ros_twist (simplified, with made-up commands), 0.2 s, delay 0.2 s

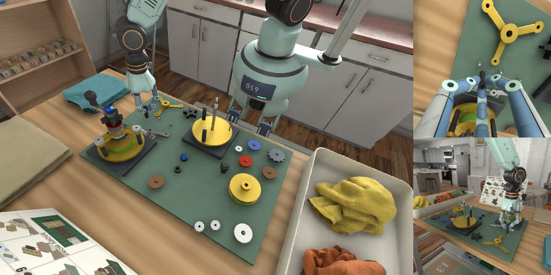R 429 -296 70, 1 0 -100, 14 99 0, 8, tips 0 -12 146, 11 6 146, -10 6 146. Base. Camera 821 136 553, -60 -27 -75, -49 87 8

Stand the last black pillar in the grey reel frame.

twist: {linear: {x: -0.052, y: 0.066, z: 0.188}, angular: {x: 0.00, y: 0.00, z: 0.00}}
gripper: {position: 0.000}
thumb: {thumb_x: 0.000, thumb_y: 0.000, thumb_z: 0.000}
index: {index_x: 0.000, index_y: 0.000, index_z: 0.000}
middle: {middle_x: 0.000, middle_y: 0.000, middle_z: 0.000}
cmd_vel: {linear: {x: 0.000, y: 0.000}, angular: {z: 0.00}}
